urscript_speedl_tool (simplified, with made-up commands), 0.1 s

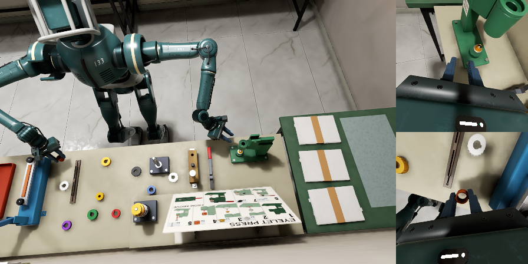R -750 1076 334, 14 97 -22, -84 -1 -55, 27. L 111 1075 429, 69 68 -25, -34 0 -94, 28. Base. Camera 1159, -4 92 39, 100 5 0

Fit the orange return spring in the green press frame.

right: speedl(in_tool([-0.041, -0.044, -0.123, 0.00, 0.00, 0.00]), a=5)
right: rq_move(204)
left: speedl(in_tool([0.006, -0.004, 0.002, 0.00, 0.00, 0.00]), a=5)
left: rq_move(191)
set_base([0.000, 0.000, 0.00])
